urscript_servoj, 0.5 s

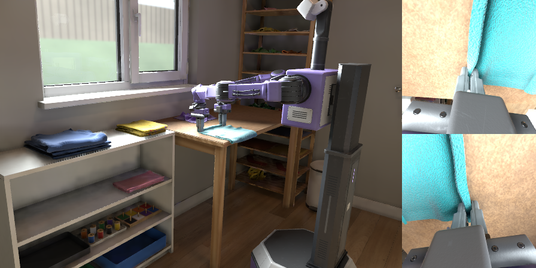R joints 92 11 67 49 -43 -93 -27, 627 -111 797, -7 0 -100, 100 -1 -7, 11. L joints 84 12 85 48 -56 -102 -24, 630 108 798, -6 0 -100, -100 2 6, 6. Torso joints 673. Base. Camera -465 1518 1243, 59 -77 -25, -79 -62 3
servoj([1.6026, 0.1944, 1.1738, 0.8520, -0.7532, -1.6212, -0.4744]) # right
rq_move(225) # right
servoj([1.4699, 0.2094, 1.4774, 0.8335, -0.9810, -1.7745, -0.4193]) # left
rq_move(239) # left
set_torso([0.673])
set_base([0.000, 0.000, 0.0000])

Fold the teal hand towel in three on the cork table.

servoj([1.7060, 0.3183, 1.1840, 1.1231, -0.8255, -1.5794, -0.3665]) # right
rq_move(239) # right
servoj([1.5539, 0.3550, 1.4509, 1.1299, -0.9945, -1.7426, -0.2690]) # left
rq_move(255) # left
set_base([0.000, 0.000, 0.0006])
